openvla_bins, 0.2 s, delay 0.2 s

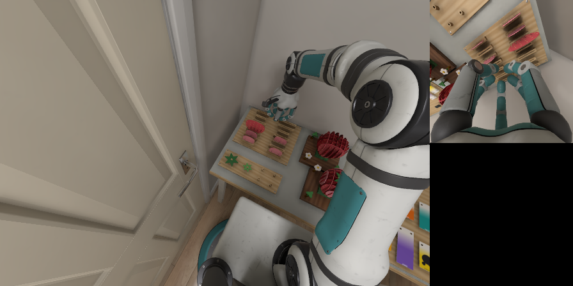R 269 -121 786, 0 50 86, 43 -78 45, 25, tips 0 -21 146, 20 -6 147, 12 17 147, -12 16 146, -20 -7 147. Base. Camera 831, 0 -50 -87

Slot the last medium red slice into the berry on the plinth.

110 128 148 127 130 130 41 128 128 128 128 128 128 128 128 128 128 128 128 128 128 128 128 128 128
